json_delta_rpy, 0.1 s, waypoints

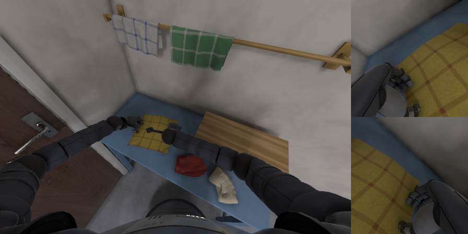R 532 30 21, 5 7 -100, 97 -23 4, 36, tips 15 21 125, 21 72 125, 4 72 125, -13 73 122, -28 75 109. L 583 228 19, 1 -9 -100, -96 28 -3, 36, tips 15 -21 124, 21 -72 125, 4 -72 125, -12 -73 122, -28 -75 109. Base. Head 0 52. Camera 125 0 720, 61 0 -79, 0 -100 0

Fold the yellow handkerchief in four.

{"right": {"position": {"x": 0.0, "y": 0.1, "z": -1.6}, "rotation": {"roll": 0.0, "pitch": -0.3, "yaw": 0.6}, "thumb": {"thumb_x": 0.2, "thumb_y": 0.1, "thumb_z": 0.0}, "index": {"index_x": 0.0, "index_y": -0.1, "index_z": 0.0}, "middle": {"middle_x": 0.0, "middle_y": -0.1, "middle_z": 0.0}, "ring": {"ring_x": 0.0, "ring_y": -0.1, "ring_z": 0.0}, "little": {"little_x": 0.1, "little_y": -0.2, "little_z": 0.0}}, "left": {"position": {"x": 0.1, "y": 0.1, "z": -0.6}, "grip": 0.37, "thumb": {"thumb_x": 0.2, "thumb_y": 0.1, "thumb_z": 0.0}, "index": {"index_x": 0.0, "index_y": -0.3, "index_z": 0.0}, "middle": {"middle_x": 0.0, "middle_y": -0.6, "middle_z": -0.5}, "ring": {"ring_x": 0.0, "ring_y": 0.1, "ring_z": 0.0}, "little": {"little_x": 0.1, "little_y": 0.2, "little_z": 0.0}}, "base": {"forward": 0.0, "left": 0.0, "turn_left": 0.1}}
